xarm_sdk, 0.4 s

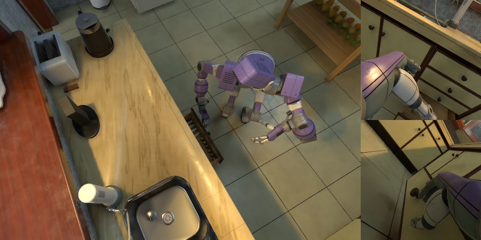R 316 -268 71, 55 7 -83, 62 63 47, 47, tips 15 16 124, 21 77 125, 4 78 126, -11 78 122. L 503 42 645, -17 -81 -56, -98 16 7, 96, tips 15 12 123, 21 -106 124, 4 -106 125, -13 -107 122. Camera 1020 -226 1794, -36 -14 -92, -30 95 -3
right.set_servo_cartesian([316.4, -267.6, 71.4, 150.6, 17.7, 125.5])
right.set_gripper_position(413)
right.move_thumb(14.7, 16.1, 124.3)
right.move_index(21.1, 77.4, 125.3)
right.move_middle(4.4, 78.0, 125.6)
right.move_ring(-11.3, 78.0, 121.6)
left.set_servo_cartesian([502.9, 42.3, 645.0, 172.5, -55.7, -92.9])
left.set_gripper_position(850)
left.move_thumb(15.0, 12.0, 123.1)
left.move_index(21.1, -105.6, 124.2)
left.move_middle(3.9, -106.2, 125.3)
left.move_ring(-12.6, -106.9, 121.5)

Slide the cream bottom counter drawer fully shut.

right.set_servo_cartesian([362.5, -313.0, 71.5, 150.6, 17.7, 125.4])
right.set_gripper_position(410)
right.move_thumb(14.5, 16.2, 124.2)
right.move_index(21.0, 77.3, 125.3)
right.move_middle(4.4, 77.6, 125.6)
right.move_ring(-12.9, 78.0, 122.0)
left.set_servo_cartesian([503.0, 42.2, 645.0, 172.5, -55.7, -92.9])
